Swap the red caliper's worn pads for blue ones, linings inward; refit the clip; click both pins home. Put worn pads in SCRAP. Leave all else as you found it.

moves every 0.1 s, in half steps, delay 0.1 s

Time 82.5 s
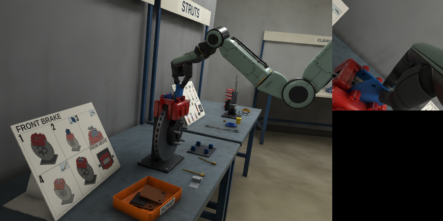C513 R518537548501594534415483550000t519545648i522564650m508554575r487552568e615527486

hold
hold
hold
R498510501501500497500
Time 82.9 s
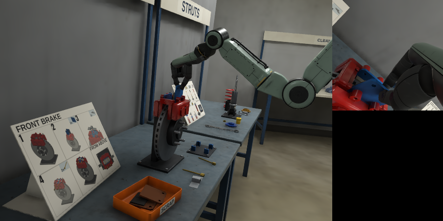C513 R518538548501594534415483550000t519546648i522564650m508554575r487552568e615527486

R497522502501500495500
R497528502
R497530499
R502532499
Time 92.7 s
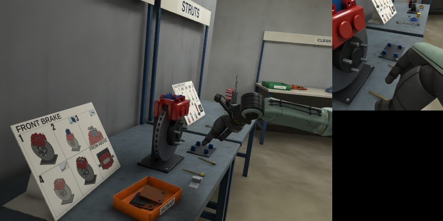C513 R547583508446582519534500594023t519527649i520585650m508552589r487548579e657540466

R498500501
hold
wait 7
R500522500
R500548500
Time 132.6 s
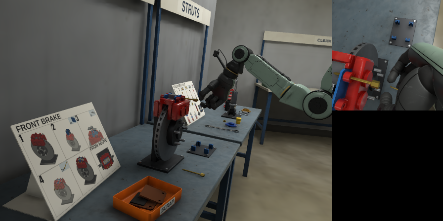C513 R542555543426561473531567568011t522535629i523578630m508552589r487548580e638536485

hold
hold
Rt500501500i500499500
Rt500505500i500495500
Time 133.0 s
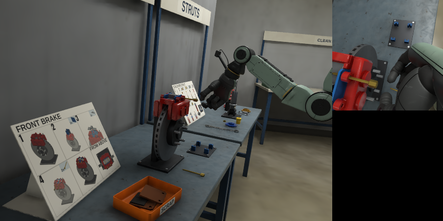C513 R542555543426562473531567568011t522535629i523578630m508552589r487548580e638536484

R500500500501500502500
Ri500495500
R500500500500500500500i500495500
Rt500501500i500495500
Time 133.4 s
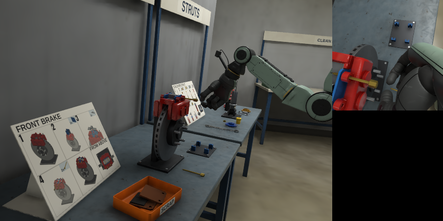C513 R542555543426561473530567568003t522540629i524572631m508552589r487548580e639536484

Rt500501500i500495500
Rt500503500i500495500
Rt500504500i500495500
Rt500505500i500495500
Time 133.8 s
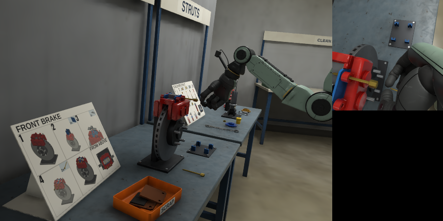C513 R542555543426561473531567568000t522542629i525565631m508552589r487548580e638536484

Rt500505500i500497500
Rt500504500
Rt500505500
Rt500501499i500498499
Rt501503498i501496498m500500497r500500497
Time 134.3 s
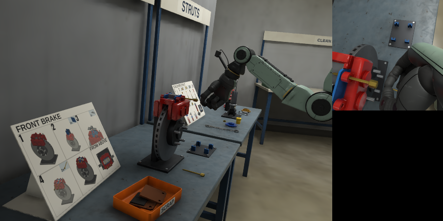C513 R542555543426561473531567568000t522548629i525563631m508552589r487548580e638536484

R491500505t501502498i501497498m500500496r500500496
R478500510m500500496
R473500513m500500497r500501497
R473500513m500501497
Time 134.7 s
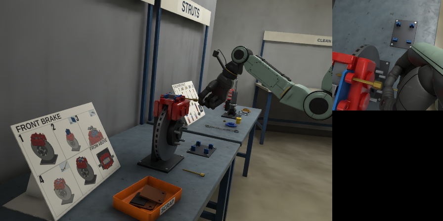C513 R539555545426561473531567568000t522547628i526562630m508552584r487549575e636535486

R468498513501500502500r500501498
R462498517t500501499i500499500
R460500518
R461500516
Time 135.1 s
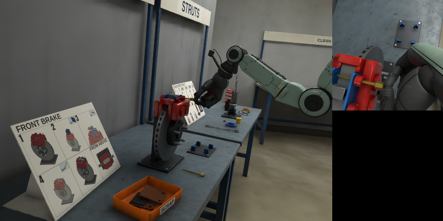C513 R534555547426561473530567568000t522547628i526562629m508553582r487550573e632533489

R462498515501500502500
R465498515
R475498512
hold
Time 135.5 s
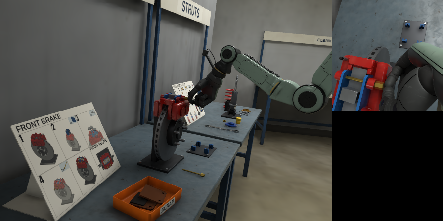C513 R529555549425561473530567568000t522547628i526562629m508553582r487550573e628531491

R485498506t500501500i500500501
hold
hold
R503498498t500500499i500501501
R524500489502500499500t500496500i499507502m500500502r500499502
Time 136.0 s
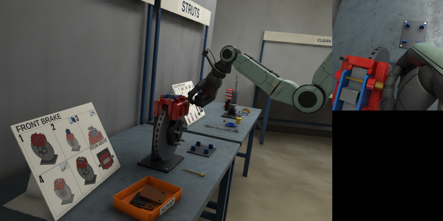C513 R530554549425560474530567568000t522546628i525563630m508553582r487550573e629532490

R554506478506502490500t500491501i499512501m499499506r500499505
R576506472512504484500t500490501i498513501m499500506r500499506
R577524474516506479500i499508500m500500505
R563550478517508477500t500498500m500500502
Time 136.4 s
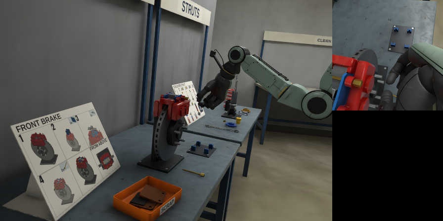C513 R544558544431570481539558572009t522537629i524576631m508553589r487548579e637536483

R544574484517508474500
R529588490518506476500
R519594494517506477500
R515596494517508477500
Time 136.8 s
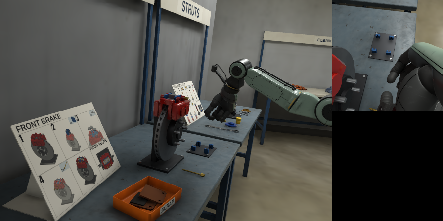C513 R552576543444583495551539576009t522537629i524577631m508552590r487548580e643538476

R513594495518508478500
R513596495518508478500
R511596496518508478500
R510594494516506479500
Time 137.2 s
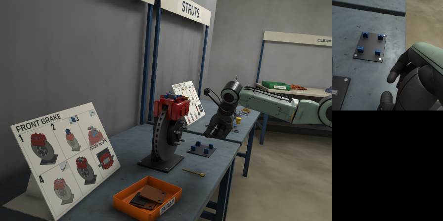C513 R555598542459591509561520577009t522537629i524577631m508552590r487548580e641538475

R510590494514506480500
R511582496515506482500
R508564498513504486500
R508546498507504489500
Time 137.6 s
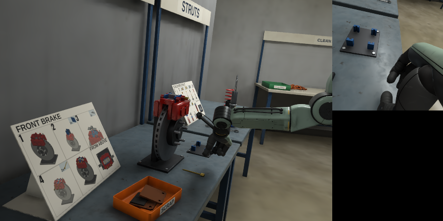C513 R558616542472594521565503576009t522537629i524577631m508552590r487548580e634536476

R503524498
hold
R502500499500500500500
hold
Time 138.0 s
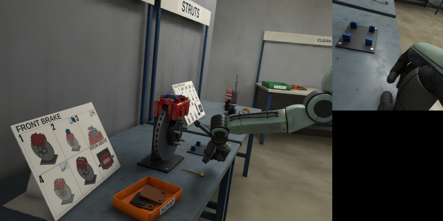C513 R559619542474594522566501575009t522537629i524577631m508552590r487548580e632535476

R500498500
R498482501
R500460500
R500436500
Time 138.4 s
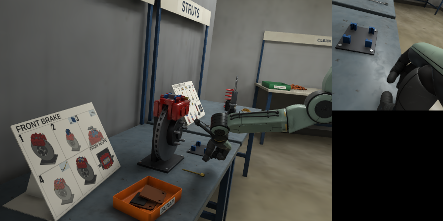C513 R559615542474594522566500575009t522537629i524577631m508552590r487548580e633536475

R500418500
R500412500
R500414500
R501430502
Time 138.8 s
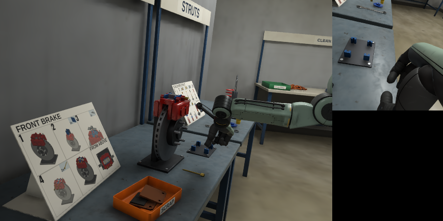C513 R559596542474594522566501575009t522537629i524577631m508552590r487548580e637537474

R501450502
R498474501
hold
R500500500
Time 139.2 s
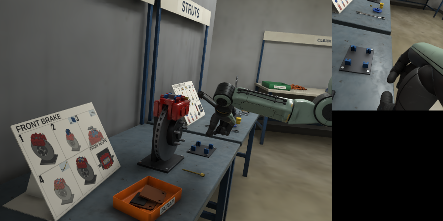C513 R559589542474594522566501575009t522537629i524577631m508552590r487548580e637537474

hold
hold
hold
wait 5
R495514491500496500500
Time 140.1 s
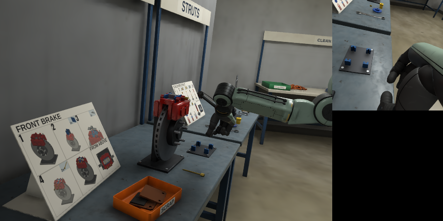C513 R559589542474594522566500575009t522537629i524577631m508552590r487548580e637537474

R487532482500492500500
R481550471502490499500
R478560466502488499500
R477564465500486500500
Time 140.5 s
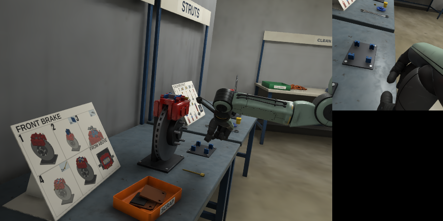C513 R556598537473594521561499579009t522537629i524577631m508552590r487548580e637537473

R477564465498484501500
R477564465498484501500
R478562466501486502500
R481550471501488502500
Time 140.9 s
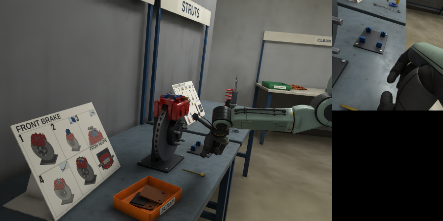C513 R551612529471594518552499585009t522537629i524577631m508552590r487548580e635537471

R488536479498490501500
R493518488
hold
R500500500500500500500
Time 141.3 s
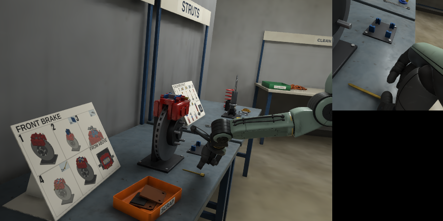C513 R548619525470594516547500588009t522537629i524577631m508552590r487548580e633536471

hold
hold
R493514504500502500500
R486530508500504500500
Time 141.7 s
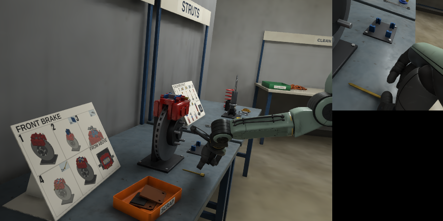C513 R548619525470594517547500588009t522537629i524577631m508552590r487548580e632536471

R485536506500504500500
R489536504
R495532503
R500526500498502501500
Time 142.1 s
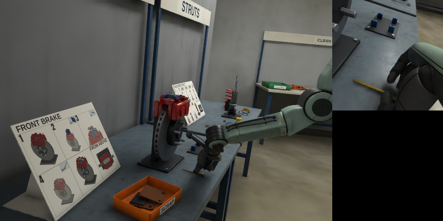C513 R545627527470594517549499587009t522537629i524577631m508552590r487548580e623533473

R502514499
R500504500500500500500
hold
Ri499499500
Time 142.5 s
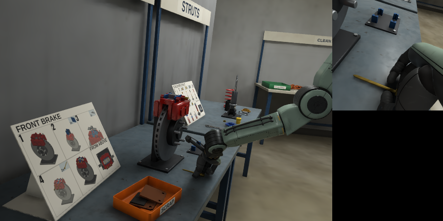C513 R545630527470594517550500587008t522537628i523576630m508552589r487548580e622532473

Rt500501501
Rt500504501i500495500
hold
Ri501495500
Ri501495500
Rt500502500i501495500
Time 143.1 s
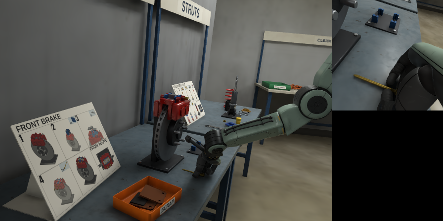C513 R545630527470594517550500587002t522541629i524571631m508552589r487548580e622532473

Rt500502500i501495500
Rt499503500i500495500
Rt499503501i500495500
Rt500504501
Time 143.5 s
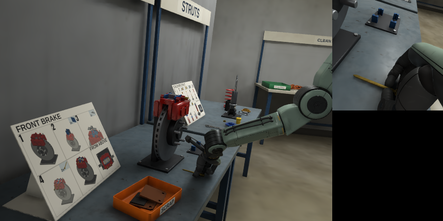C513 R545630527470594517550500587000t522543628i525565631m508552589r487548580e622532473

Rt500500499i500499499
Rt501502498i501496497m500500498r500500498
Rt500504497i501494496m500500496r500500496
Rt500505498
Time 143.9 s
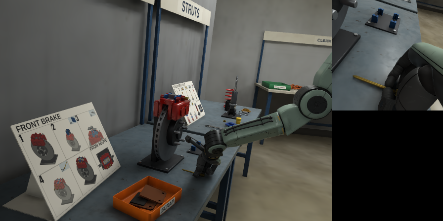C513 R545630527470594517550500587000t523544628i525563630m508552587r487548578e622532473

R500500500t500506498i501494497m500500496r500500496
Rt500503499i501497499m500500496r500500497
Rm500500496r500500497
Rt500502499i500498499m500500496r500501497
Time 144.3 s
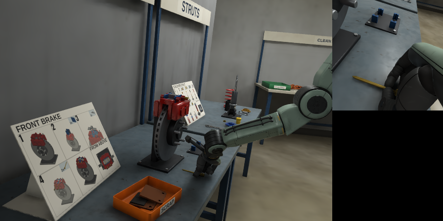C513 R545630527470594517550500587000t523544628i526563630m508553582r487548573e622532474

Rm500501497
Rr500502498
R500500500
R500494500
R500486500
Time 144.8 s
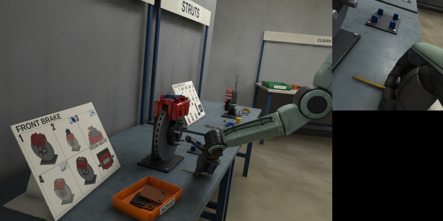C513 R545630527470594517550500587000t522544628i525563630m508553579r487551570e622532473

R500482500
R500480500
R500476500
R500468500
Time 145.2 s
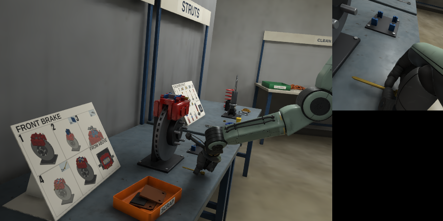C513 R545626527470594517550500587000t522544628i525563630m508553579r487551570e626534473

R498466501
R500470500
R500484500
R500494500
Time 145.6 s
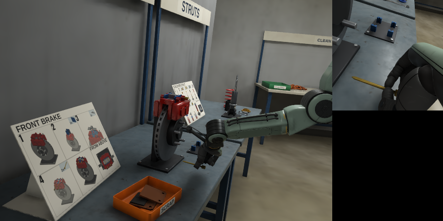C513 R545619527470594517550500587000t522544628i525563630m508553579r487551570e629535472

hold
R500500500
R500498500498500501500
R501484502493500504500
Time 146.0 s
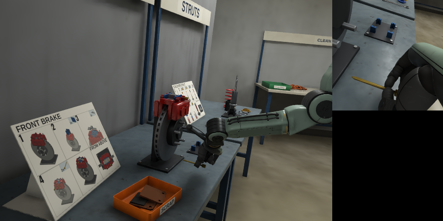C513 R545619527470594517550501587000t522544628i525563630m508553579r487551570e629535472

R502468503487500505500
R504452502477500508500
R503436505470498512500t500503499
R503430505468498512500t501504499i501497499
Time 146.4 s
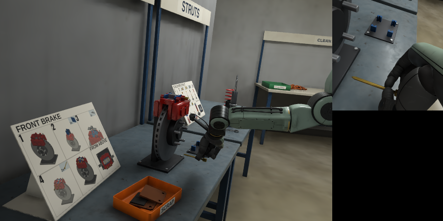C513 R546608527464593502549518585000t522544628i525563630m508553579r487551570e636537473

R503428505468498512500i501496498m500500498r500500499
R503428505467498514500t501505498i501495498r500501498
R503428505467498514500i501495497m500500498
R503428505466498513500t501506497i501494496m500500498r500501498
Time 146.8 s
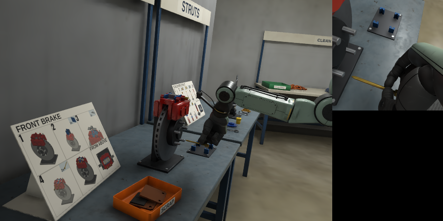C513 R546592527455587479545543578000t523545628i525563631m508554577r487551569e639537476

R502428503466498513500
R503428505466498513500t501507497i501493496
R503430505466498513500
R503430505466498513500
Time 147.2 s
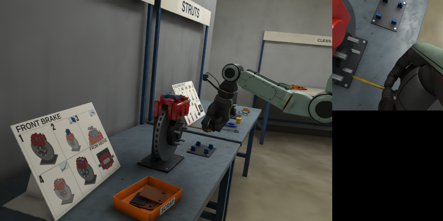C513 R546576526447573458539565565000t523545628i525563631m508554576r487552567e637536482

R502430503466498513500
R500430504464498514500
R499434505466498513500
R484444512469498511500
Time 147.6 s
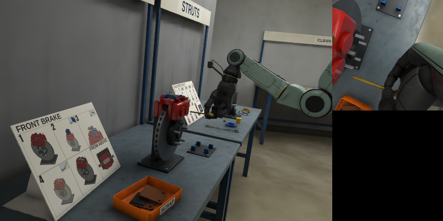C513 R546560526441555441531583546000t523545628i525563631m508554576r487552567e634534490

R467458519474498508500
R459478521485498506500
R463494519
R478500510
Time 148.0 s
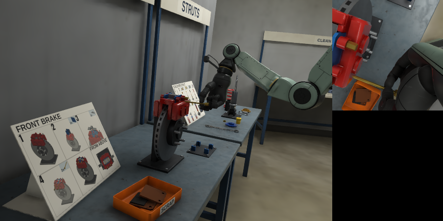C513 R538554530440544434526589536000t523545628i525563631m508554576r487552567e627529498

hold
R500500500t501506497i501494497m500501500
R500500500t500504498i500496498
Rt500503499m500500502r500499501
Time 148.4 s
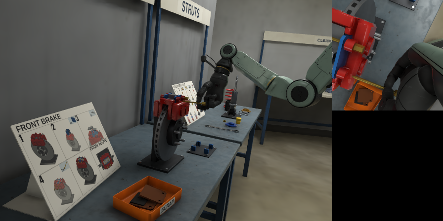C513 R538553530440545434526589536000t522545628i525563631m508554576r487552567e626528498

Ri501497498r500499502
Rm500499503
Rr500499502
hold
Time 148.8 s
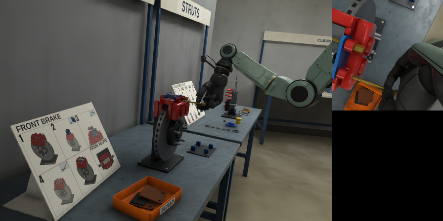C513 R537554530440545434526589536000t522545629i525563631m508553579r487551570e626529498

hold
R495498503
R492498507
R491498508
R491498505
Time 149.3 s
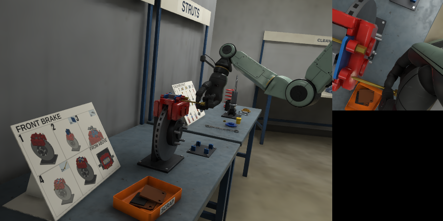C513 R536553531440545434526589536000t522545629i525563631m508553579r487550570e625528499

R490500503
R490500503
R488500507502500499500
R484498509
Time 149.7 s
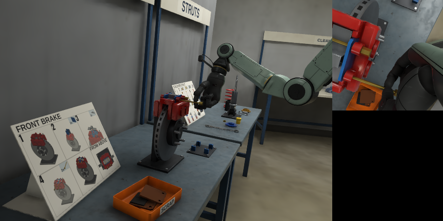C513 R534553532440545434526589536000t522545629i525563631m508553579r487550570e623526500

R478498510503502498500
R474500510505502497500
R472500511505500497500
R473500513506500499500
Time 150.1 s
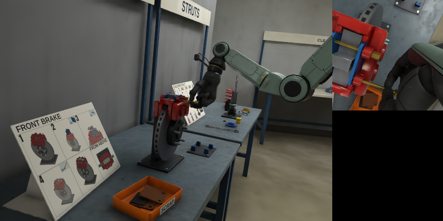C513 R529553534440547435528588539000t522545629i525563631m508553579r487550570e619524502

R473500513506500499500
R472496511t501503498i500496498
R482498508503500498500t502504498
Ri501495497m500500499r500501499
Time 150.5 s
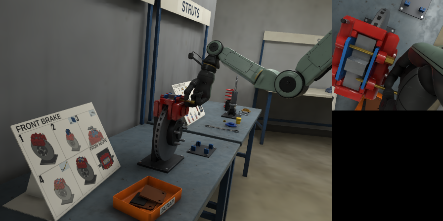C513 R524553537441550437529586542000t521545628i525564631m508553579r487550570e615521504

Rt502505498i501494497m500501498r500501498
Rt502506497
Rt502505498
Rt501502499i501498499m500499500
Rt500499500i500501500m500499501r500500501
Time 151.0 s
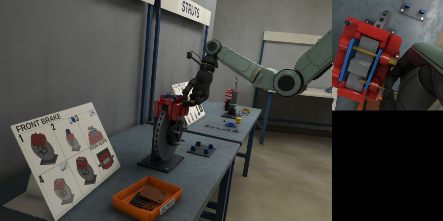C513 R524553537441551437529586542000t521545628i525563631m508554577r487551568e615521504

hold
Rt500499500i500502500
Rt500498500i500502500
Rt500497500i499504500
Rt500494500i498509500m500500503r500499503
